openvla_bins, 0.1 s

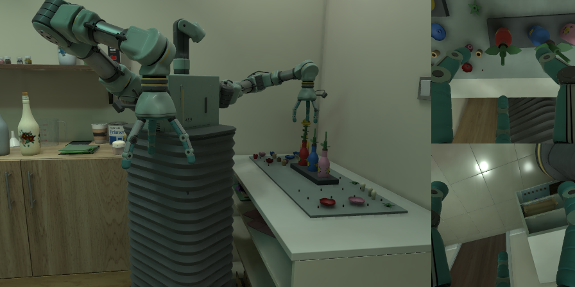R -136 30 757, -1 98 19, 65 -14 74, 142, tips 0 -82 147, 71 41 147, -71 41 147. L 449 -126 1630, 0 98 19, 60 16 -79, 96, tips 0 56 152, 48 -28 152, -48 -28 152. Base. Camera 451, 1 -98 -19

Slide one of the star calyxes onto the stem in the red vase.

128 128 128 128 128 128 255 128 128 128 128 128 128 128 128 128 128 128 128 128 128 128 255 128 129 128 128 128 128 128 128 128 128 128 128
